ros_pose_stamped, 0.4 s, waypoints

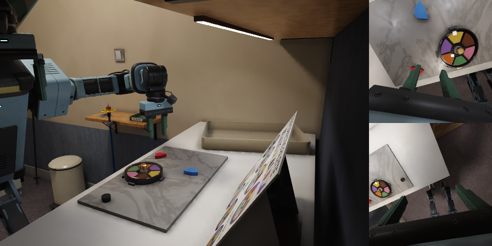R 463 27 1119, 0 0 -100, 0 -100 0, 110. L 394 492 918, 2 -1 -100, -30 -95 0, 44. Base. Camera 1040 -140 1200, -61 75 -26, 78 63 -1
right_pose: {position: {x: 0.4634, y: 0.0275, z: 1.1194}, orientation: {x: -1.000, y: 0.000, z: 0.000, w: 0.000}}
right_gripper: {position: 0.1100}
left_pose: {position: {x: 0.3943, y: 0.4915, z: 0.9184}, orientation: {x: 0.988, y: -0.152, z: 0.009, w: 0.002}}
left_gripper: {position: 0.0436}
base: {forward: 0.0000, left: 0.0000, turn_left: 0.000}

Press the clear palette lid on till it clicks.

right_pose: {position: {x: 0.4636, y: 0.0272, z: 1.1193}, orientation: {x: -1.000, y: 0.000, z: 0.000, w: 0.000}}
left_pose: {position: {x: 0.3863, y: 0.5253, z: 0.9298}, orientation: {x: 0.988, y: -0.152, z: 0.006, w: -0.002}}
base: {forward: 0.0001, left: 0.0000, turn_left: 0.000}
